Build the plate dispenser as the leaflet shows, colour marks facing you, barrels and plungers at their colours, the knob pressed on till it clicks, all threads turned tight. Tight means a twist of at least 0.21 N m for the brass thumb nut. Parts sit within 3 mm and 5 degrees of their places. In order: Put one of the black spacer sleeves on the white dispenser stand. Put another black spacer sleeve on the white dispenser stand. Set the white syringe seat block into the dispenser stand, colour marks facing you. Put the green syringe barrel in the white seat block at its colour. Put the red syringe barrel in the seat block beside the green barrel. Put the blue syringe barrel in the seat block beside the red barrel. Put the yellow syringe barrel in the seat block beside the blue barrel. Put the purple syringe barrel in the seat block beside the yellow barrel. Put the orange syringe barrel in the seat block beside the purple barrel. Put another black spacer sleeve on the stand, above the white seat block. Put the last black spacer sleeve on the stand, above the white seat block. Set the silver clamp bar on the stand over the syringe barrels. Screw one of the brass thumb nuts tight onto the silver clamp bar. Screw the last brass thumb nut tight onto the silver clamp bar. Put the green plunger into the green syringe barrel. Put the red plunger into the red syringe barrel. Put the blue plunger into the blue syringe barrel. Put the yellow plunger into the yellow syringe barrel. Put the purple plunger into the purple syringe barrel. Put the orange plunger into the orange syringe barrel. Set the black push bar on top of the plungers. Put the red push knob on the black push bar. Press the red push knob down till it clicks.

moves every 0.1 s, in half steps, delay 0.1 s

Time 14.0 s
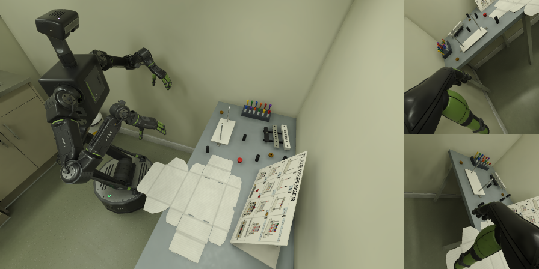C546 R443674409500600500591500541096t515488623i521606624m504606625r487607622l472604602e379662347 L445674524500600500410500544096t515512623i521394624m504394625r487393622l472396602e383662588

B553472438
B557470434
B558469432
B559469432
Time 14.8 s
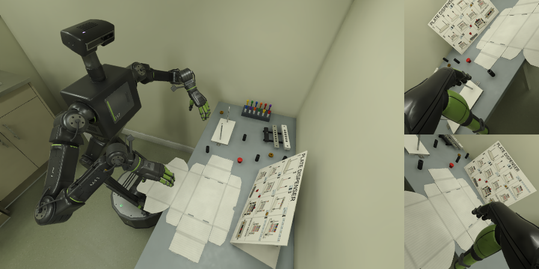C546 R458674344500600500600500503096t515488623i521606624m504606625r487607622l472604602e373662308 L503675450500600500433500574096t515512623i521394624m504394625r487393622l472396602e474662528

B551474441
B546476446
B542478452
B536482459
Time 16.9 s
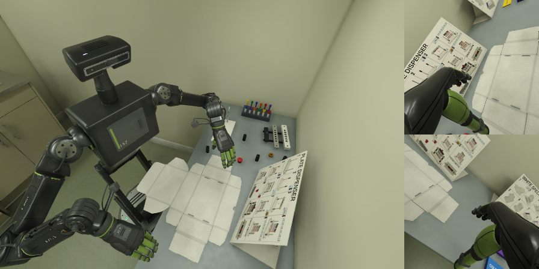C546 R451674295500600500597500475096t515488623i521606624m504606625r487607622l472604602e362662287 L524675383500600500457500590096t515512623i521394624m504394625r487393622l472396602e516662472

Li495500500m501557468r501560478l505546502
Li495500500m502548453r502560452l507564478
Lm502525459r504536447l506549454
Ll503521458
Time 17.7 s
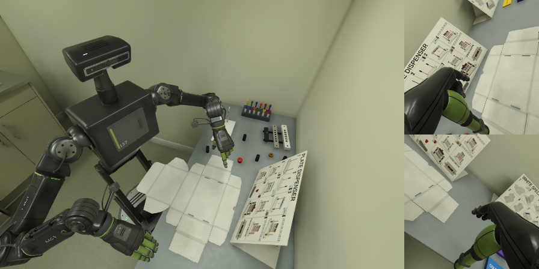C546 R451674295500600500597500475096t515488623i521606624m504606625r487607622l472604602e362662287 L524674383500600500457500590071t515512623i515395624m506457574r490460567l478461560e516662472

hold
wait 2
L512502505500496500500t500495502i500510502
L529508510500492500500t500488502i500517502
L552514517500486500500t500489501i500516501
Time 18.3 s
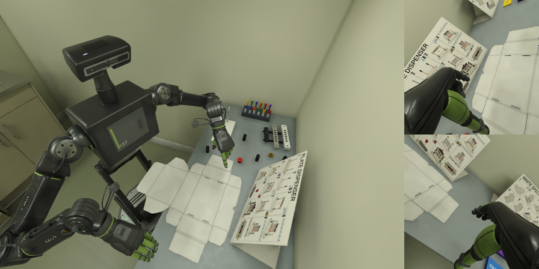C546 R451674295500600500597500475096t515488623i521606624m504606625r487607622l472604602e362662287 L527675384500600500454500589062t515508624i515404626m506457574r490460566l479461560e515662474

L570520520500480500500t500488500i500511500
L583524524499476499500t500491500i500511500
L589526527499474499500t500489500i500512500
L593526528500474500500t500488500i500511500
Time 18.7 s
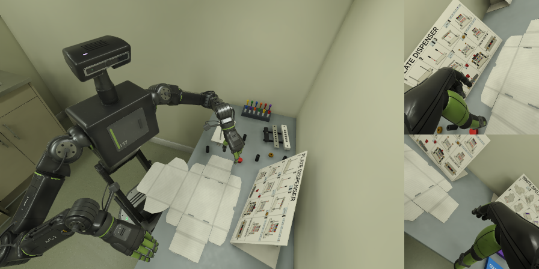C546 R451674295500600500597500475096t515488623i521606624m504606625r487607622l472604602e362662287 L543680389499600500442500581043t515495625i515417626m506457574r490460566l479461560e513661477

L593526528501474499500t500490500i500510500
L592526526500474497500t500490500i500505500
L592526526500474497500t500491500i500504500
L592526526499472499500t500499499i500505499
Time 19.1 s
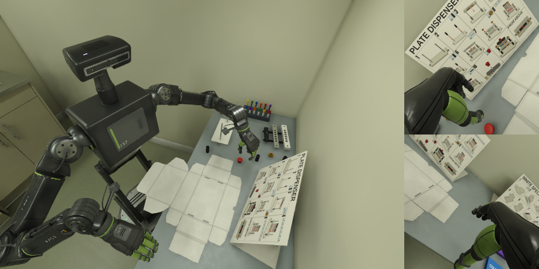C546 R451674295500600500597500475096t515488623i521606624m504606625r487607622l472604602e362662287 L566688396499600500425500566024t515482625i515428626m506457574r490460566l479461560e514662476

L590526525499472499500t501488497i502517496m500500498r500500498l500500498
L592526524500474497500t500497499i500504499m500500499r500500499l500501500
L593526525501474499500t501485497i502512497m500500498r500500498l500500499
L593526525501474499500t499502501i498491502m500500501r500500501l500500501
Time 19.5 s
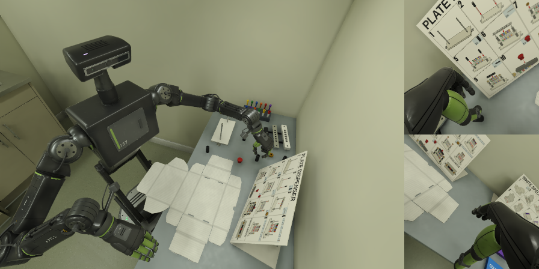C546 R451674295500600500597500475096t515488623i521606624m504606625r487607622l472604602e362662287 L585693401499600499414500551012t516475623i516438624m506457573r490460565l479461559e517664468

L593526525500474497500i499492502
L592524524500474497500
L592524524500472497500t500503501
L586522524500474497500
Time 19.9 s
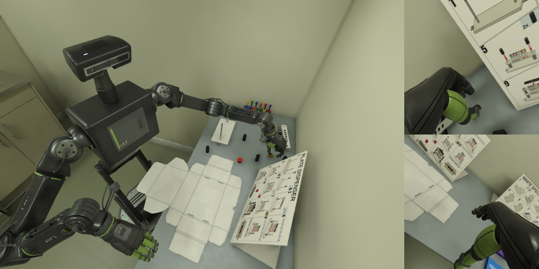C546 R451674295500600500597500475096t515488623i521606624m504606625r487607622l472604602e362662287 L608701407499600500405499530018t515476624i515430626m506457574r490460566l479461559e522663456

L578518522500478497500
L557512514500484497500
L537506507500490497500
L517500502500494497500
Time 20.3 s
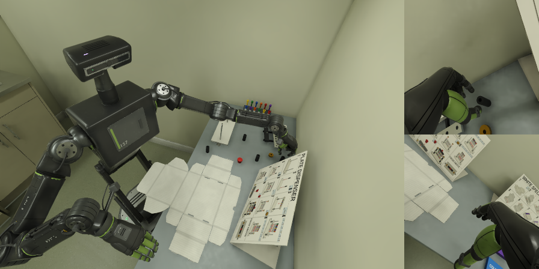C546 R451674295500600500597500475096t515488623i521606624m504606625r487607622l472604602e362662287 L622705411499600499402499518018t515477624i515430626m506457574r490460566l479461559e527656443

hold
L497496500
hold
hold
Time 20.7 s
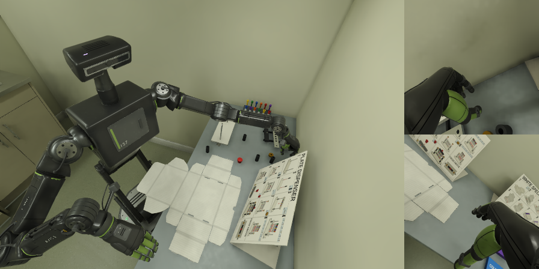C546 R451674295500600500597500475096t515488623i521606624m504606625r487607622l472604602e362662287 L622705411500600499401500517018t515477624i515430626m506457574r490460566l479461559e527656442

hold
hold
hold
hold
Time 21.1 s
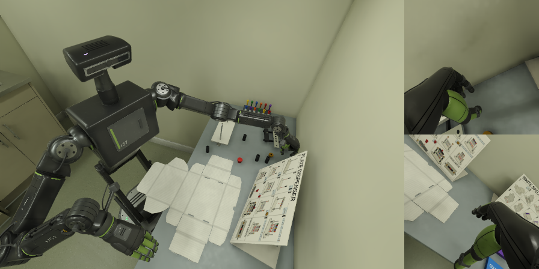C546 R451674295500600500597500475096t515488623i521606624m504606625r487607622l472604602e362662287 L622705411500600499401500517018t515477624i515430626m506457574r490460566l479461559e527656442

hold
L484496499500514500500
L474496498500528500500
L470496500500532500500
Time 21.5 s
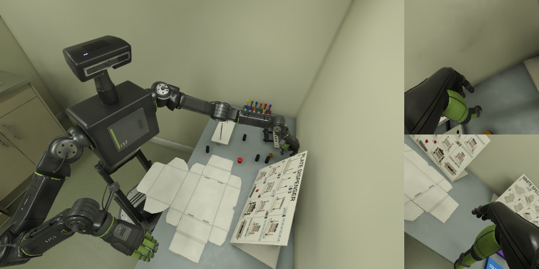C546 R451674295500600500597500475096t515488623i521606624m504606625r487607622l472604602e362662287 L620705411500600500404500527018t515477624i515430626m506457574r490460566l479461559e526658446

L470496500500534500500
L469498499500536500500
L470498497500536500500
L469498499500534500500
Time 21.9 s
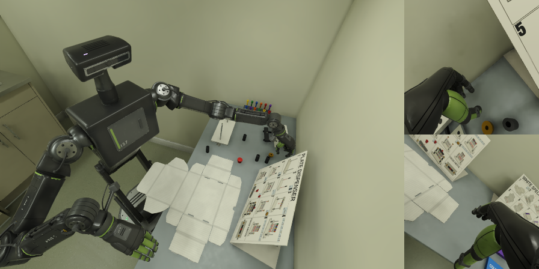C546 R451674295500600500597500475096t515488623i521606624m504606625r487607622l472604602e362662287 L614705411500600500413500549018t515477624i515430626m506457574r490460566l479461559e524661452

L469498499499534501500
L469498499499536501500
L469496499500536500500
L469498499500534500500
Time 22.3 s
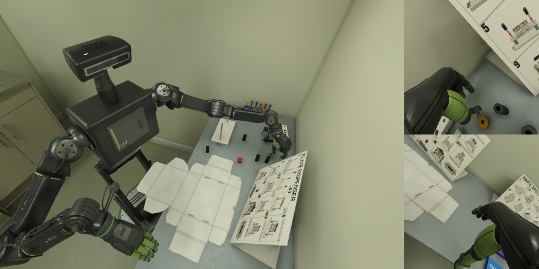C546 R451674295500600500597500475096t515488623i521606624m504606625r487607622l472604602e362662287 L608705410500600500429500570018t515477624i515430626m506457574r490460566l479461559e522662456

L470498497499534501500
L469498499499536501500
L469496499500534500500
L472498499500532500500
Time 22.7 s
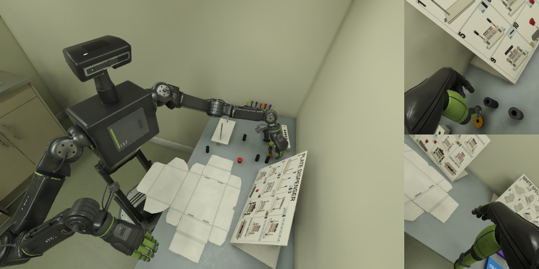C546 R451674295500600500597500475096t515488623i521606624m504606625r487607622l472604602e362662287 L601705409500600499453501588018t515477624i515430626m506457574r490460566l479461559e522662457

L474498498500530500500
L483496498500518500500
hold
hold
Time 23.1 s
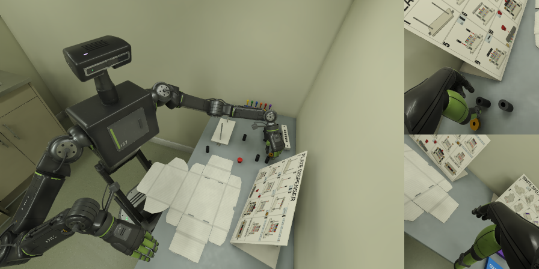C546 R451674295500600500597500475096t515488623i521606624m504606625r487607622l472604602e362662287 L598705409500600499466501594018t515477624i515430626m506457574r490460566l479461559e522662457

hold
L499508501
L497518503499500501500
L497526503
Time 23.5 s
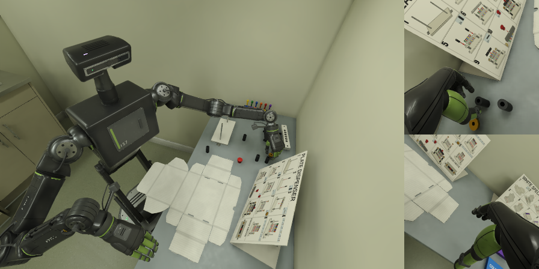C546 R451674295500600500597500475096t515488623i521606624m504606625r487607622l472604602e362662287 L598707409500600499466501594018t515477624i515430626m506457574r490460566l479461559e522662457

L497528500t500494500i500506500
L499520499
L499510499i500506500
L497502500t500495500i500506500
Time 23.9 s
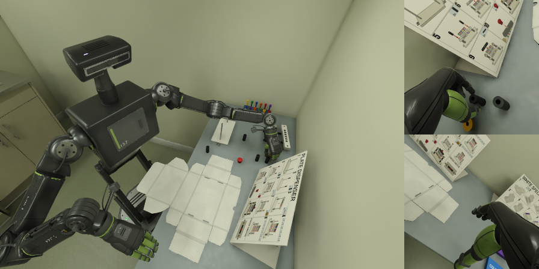C546 R451674295500600500597500475096t515488623i521606624m504606625r487607622l472604602e362662287 L598712409499600499466501594010t515472624i515435626m506457574r490460566l479461559e521664455

Lt500496500i500506500
Lt500496500i501506500
Lt500499499i500504499
Lt500494498i501507497m500500498r500500498l500500499
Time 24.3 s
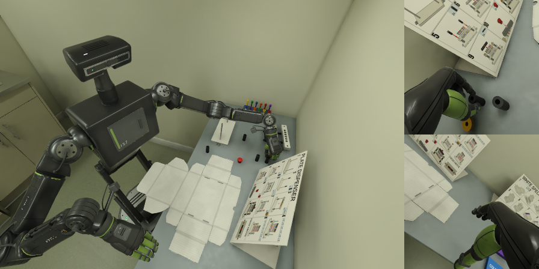C546 R451674295500600500597500475096t515488623i521606624m504606625r487607622l472604602e362662287 L598712409500600499466501594007t515470625i516439626m506457574r490460566l479461559e521664456

L499496501t501491497i501509496m500500497r500500497l501500497
L497484503i501508497
L492468509500496500500t501490498m500500497r500500497
L482460529500490500500m500500497r500500497l501500498
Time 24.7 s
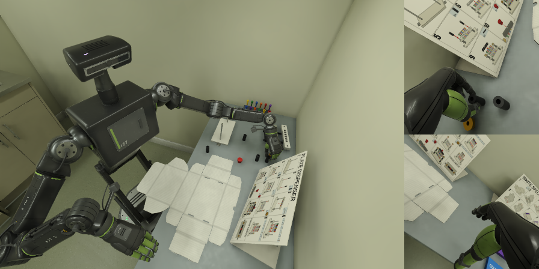C546 R451674295500600500597500475096t515488623i521606624m504606625r487607622l472604602e362662287 L597708411499600499464501593006t515469624i516440625m506456571r490460563l479461557e521663458

L469456553500486500500m500500497l501500498e476496581
L457456572500484500500m500500497r500500497l500500498
L450458582500482500500m500500497r500500497l500500498
L448460582500480500500
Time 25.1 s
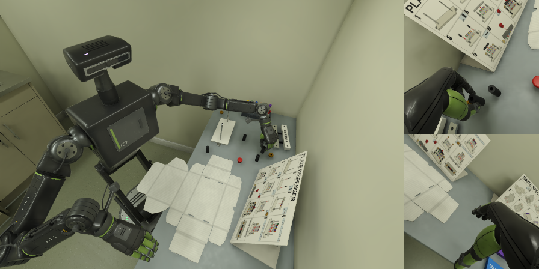C546 R451674295500600500597500475096t515488623i521606624m504606625r487607622l472604602e362662287 L589700425500600499453501588006t515469624i516440625m506456567r491460560l479461554e512661479

L447460579499480501500m500500497r500499497l500499498e445484582
L447460579500482503500e443494567
L450464579501482501500e442504555
L450462582501482501500i501508498m500499498r499499499l500499499
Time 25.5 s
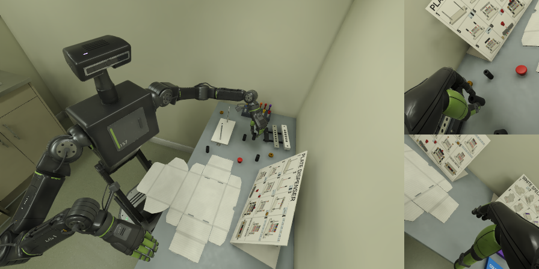C546 R451674295500600500597500475096t515488623i521606624m504606625r487607622l472604602e362662287 L577691445501600499439501580006t515469624i516440625m507456565r491459557l479460552e499659495

L449462586500480503500
L448462588500480503500
L449464589501480501500t502491498r500498499l500499499
L449464589501480501500
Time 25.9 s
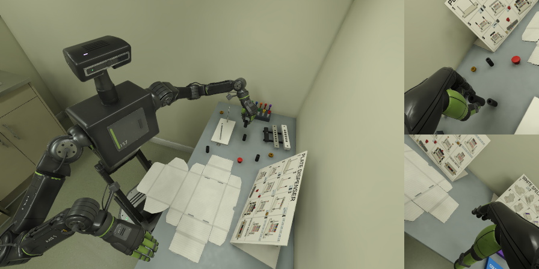C546 R451674295500600500597500475096t515488623i521606624m504606625r487607622l472604602e362662286 L565682464501600499428501569006t515469624i515440626m507455563r490458556l478459551e486665500

L448464588500480503500
L449466586500480503500e451504518
L449466586501480501500e454500518
L452470583501480501500e462504512
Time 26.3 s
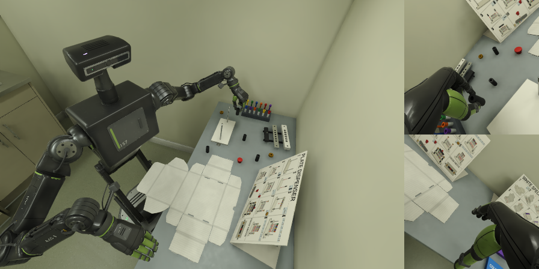C546 R451674295500600500597500475096t515488623i521606624m504606625r487607622l472604602e362662287 L554674483501600499418502557006t515469625i515439626m507455563r490457556l478458551e476667504

L457478574500482503500
L467492554500488503500
L479506535500492503500
L490508518
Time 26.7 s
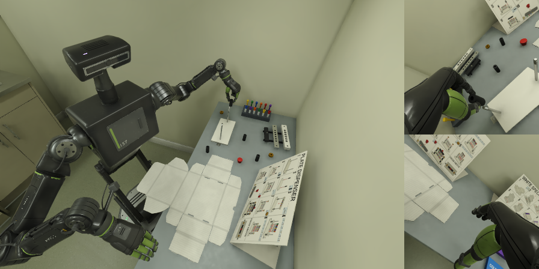C546 R451674295500600500597500475096t515488623i521606624m504606625r487607622l472604602e362662287 L548672493500600499414501550006t515469625i515439626m507455563r490457556l478458551e470669505

L496504504501498501500
hold
hold
hold
hold
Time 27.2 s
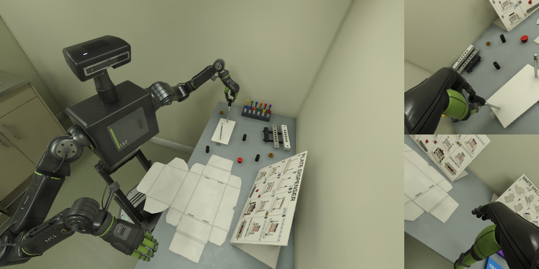C546 R451674295500600500597500475096t515488623i521606624m504606625r487607622l472604602e362662286 L548673493500600499413500550006t515469625i515439626m507455563r490457556l478458551e470669504

L500498497
hold
L500498497
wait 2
L501502501
L501504501
L500506500
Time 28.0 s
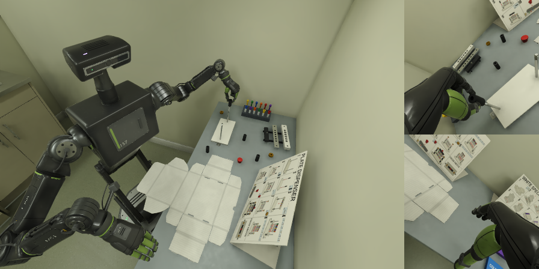C546 R451674295500600500597500475096t515488623i521606624m504606625r487607622l472604602e362662286 L548674494500600499413500550006t515469625i515439626m507455563r490457556l478458551e470669504

L500506500
L499508499
L499508499
L499504499
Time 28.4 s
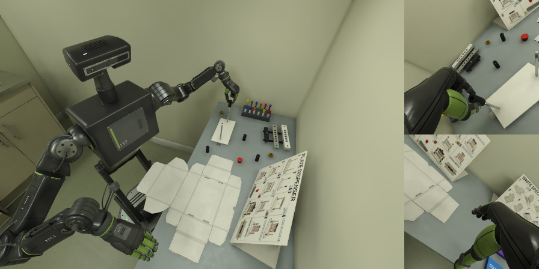C546 R451674295500600500597500475096t515488623i521606624m504606625r487607622l472604602e362662286 L548676494499600499413500550006t515469625i515439626m507455563r490457556l478458551e469670504

hold
hold
L501512499
L501528499497500503500
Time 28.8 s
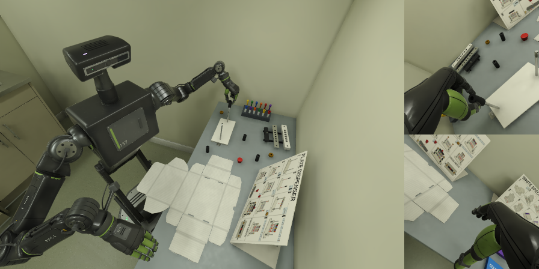C546 R451674295500600500597500475096t515488623i521606624m504606625r487607622l472604602e362662286 L549679494499600499413500550006t515469625i515440626m507455563r490457556l478458551e468671504

L499540501486500509500
L502546504474500514500
L503554506468500517500
L503560506468500520500
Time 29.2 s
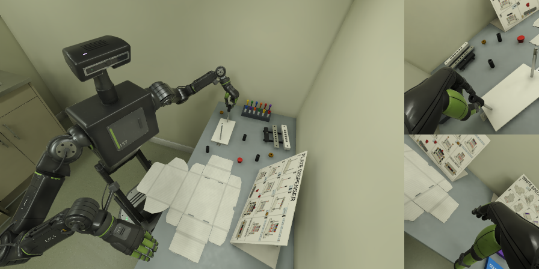C546 R451674295500600500597500475096t515488623i521606624m504606625r487607622l472604602e362662287 L549688494490598482413500550006t516469625i515440626m507455563r490457556l478458551e469673502

L503566506468500520500
L503568503470500519500t500491497
L501560501482500511500
L500548500
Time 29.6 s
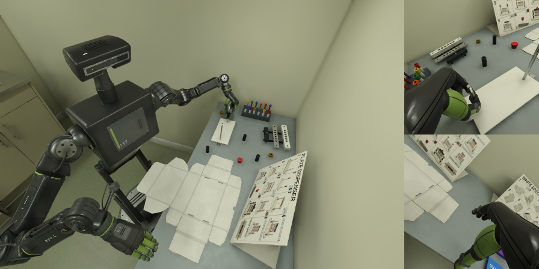C546 R451674296500600500597500475096t515488623i521606624m504606625r487607622l472604602e362662287 L549704494478590462414500550006t515469624i516440626m507455563r490457556l478458551e473675499

L499534499
L499524499
L500516500
L500512500
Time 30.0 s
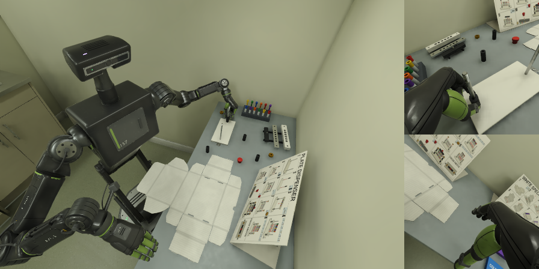C546 R451674295500600500597500475096t515488623i521606624m504606625r487607622l472604602e362662287 L549709494478590463414500550006t515469624i516440626m507455563r490457556l478458551e473677498

L499506499
L499502499
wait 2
L500500500t500496499i500504499
L500498500t499500500i500500501
Lt500502500i500498500
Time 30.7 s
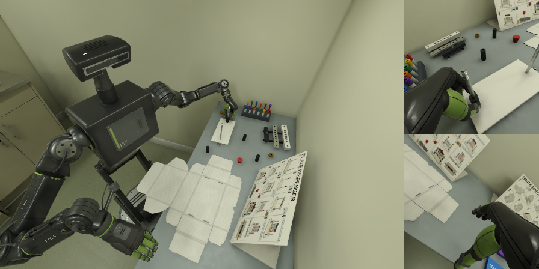C546 R451674295500600500597500475096t515488623i521606624m504606625r487607622l472604602e362662286 L549710494478590463413500550007t515469624i515439626m507455563r490457556l478458551e473677498

L500494500t500504500i500496500
L502482504t500509500i499490499m500500502r500501502l500501501
L506466511i499491499m500500504r500504504l501503503
L511448518500502500500t500504500m500501504r500501505l500501504
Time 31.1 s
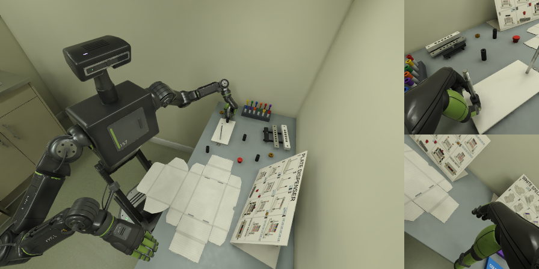C546 R451674295500600500597500475096t515488623i521606624m504606625r487607622l472604602e362662286 L549707496478590463413500550018t515477624i515431625m507455565r490458558l478459552e474675499

L515434522501506499500i500499500m500501507r500501503l500501503
L518420527506514497500t500499500m500501507r500499505l500499504
L517412529507522495500l501501505
L512418516507522495500
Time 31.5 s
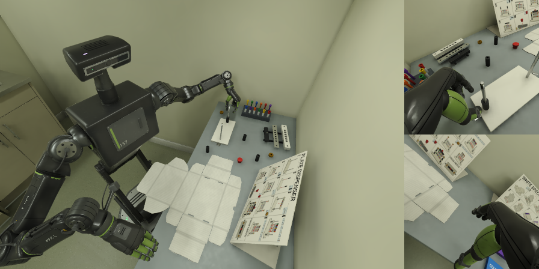C546 R451674296500600500597500475096t515488623i521606624m504606625r487607622l472604602e362662286 L553690502477592468419500559019t515477624i515429625m507457573r490459563l478460557e482664503

L503430500507520495500m500500502r500500502e519450517
L487448475504518496500e491466522
L474464455504518496500r500501501e474484520
L461480433505522494500r500501501e465508512
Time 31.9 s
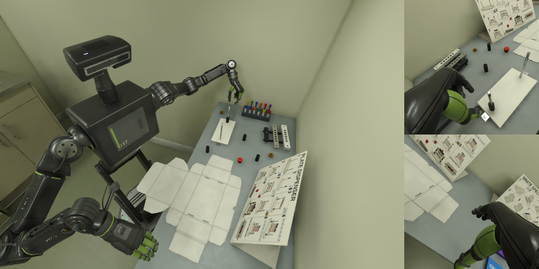C546 R451674295500600500597500475096t515488623i521606624m504606625r487607622l472604602e362662287 L551679498476594475428500570019t515477624i515430625m507457574r490459565l479461559e481657507

L452490416505526494500e461518508
L449496408504528493500e459514509
L446498405505530491500e466514505
L444498404505530491500e474520498
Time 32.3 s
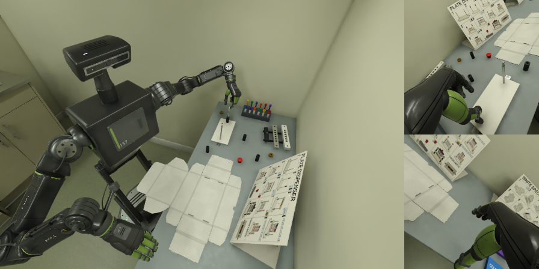C546 R451674295500600500597500475096t515488623i521606624m504606625r487607622l472604602e362662286 L541678479477596485445500583018t515477624i515430625m507457574r490460566l479461559e473660508

L444498404502528491500e483520495
L446498405502528491500e488516495
L446496405502530491500e494512495
L446496405501530490500e501508496
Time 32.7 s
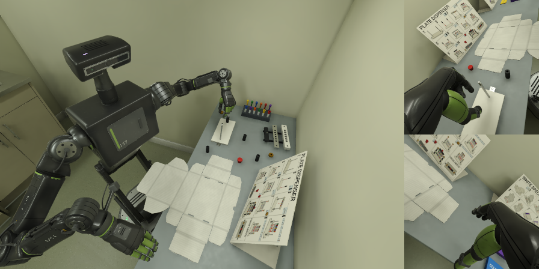C546 R451674295500600500597500475096t515488623i521606624m504606625r487607622l472604602e362662287 L531677461481598493462499593018t515477624i515430625m507457574r490460566l479461559e471663507

L446498405501528490500
L447502409501526490500
L452506416501526490500
L458518427500524492500
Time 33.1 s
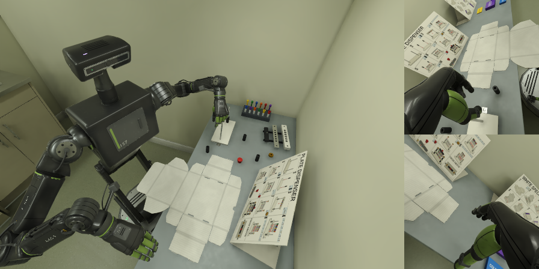C546 R451674295500600500597500475096t515488623i521606624m504606625r487607622l472604602e362662286 L518678439489599499486499599018t515477624i515430625m507457574r490460566l479461559e473663507

L469534442498522493500e508512491
L477554460497520492500e494520489
L485568475497520492500
L492578488498522490500
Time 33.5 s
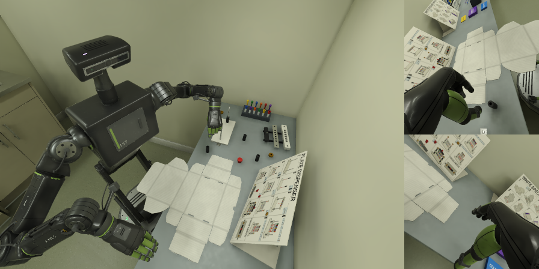C546 R451674295500600500597500475096t515488623i521606624m504606625r487607622l472604602e362662286 L513687429494600500500500600018t515477624i515430625m507457574r490460566l479461559e473666505

L497580497498524490500
L499564501498518493500
L500542500498512496500
L500520500
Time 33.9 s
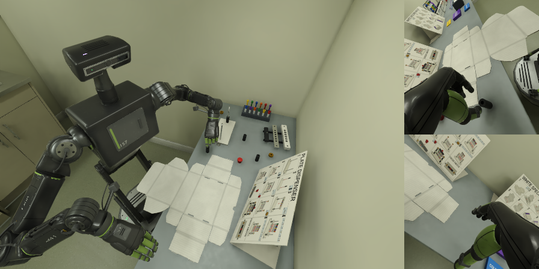C546 R451674295500600500597500475096t515488623i521606624m504606625r487607622l472604602e362662286 L513703429499600499515501599018t515477624i515430625m507457574r490460566l479461559e469669504

L500504500
hold
hold
L499508501
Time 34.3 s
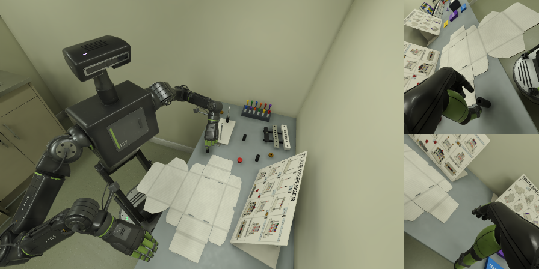C546 R451674295500600500597500475096t515488623i521606624m504606625r487607622l472604602e362662286 L513705429500600499517501599018t515477624i515430625m507457574r490460566l479461559e469670504

L497518503501500499500
L497526503
L499528501t500495500i500505500
L500520500
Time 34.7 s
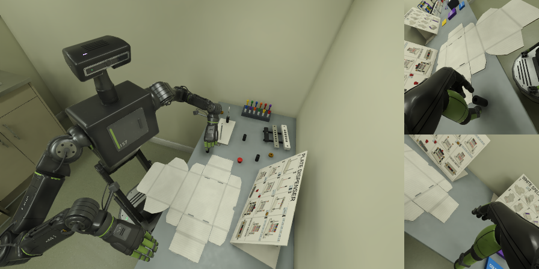C546 R451674295500600500597500475096t515488623i521606624m504606625r487607622l472604602e362662286 L512711429500600500517500599015t515475624i515432626m507457574r490460566l479461559e467671504

L500510500i500506500
L500504500t500496500i500506500
Lt500496500i501506500
Lt500496500i501506500
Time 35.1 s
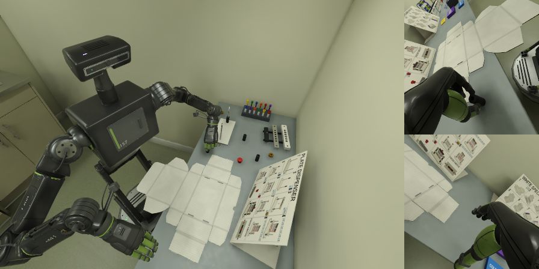C546 R451674295500600500597500475096t515488623i521606624m504606625r487607622l472604602e362662286 L512712429500600500517500599008t515470624i515438626m507457574r490460566l479461559e467671504

Lt500496500i501506500
Lt500497499i500504498m500500499
Lt501492498i501508497m500500497r500500497l500500498
L499486501t501491497l501500497
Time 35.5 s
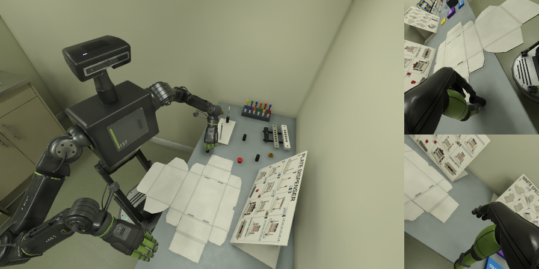C546 R451674295500600500597500475096t515488623i521606624m504606625r487607622l472604602e362662286 L513712429500600500517500599007t515470624i516440625m507457574r490460565l479461559e467671504

L499468504500496500500t501490498i501509498m500500497
L500450518500488500500m500500497r500500497l501499497
L499438534500480500500m500500497
L501428547500476500500m500500497r500500497l500500498
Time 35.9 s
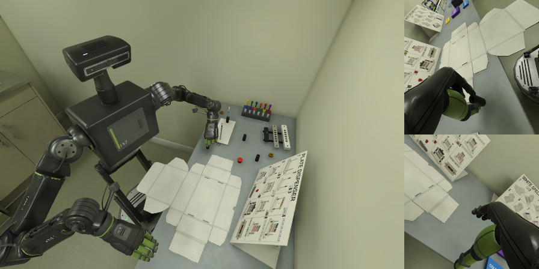C546 R451674295500600500597500475096t515488623i521606624m504606625r487607622l472604602e362662286 L513702433501600499508500600006t515469625i515440626m507456570r490460561l479460555e464669505

L507424555500474500500t501491497m500500497r500500497l500500498
L521426551500474500500
L536426546500472500500m500500497r500499497l500499498
L553428537501472501500
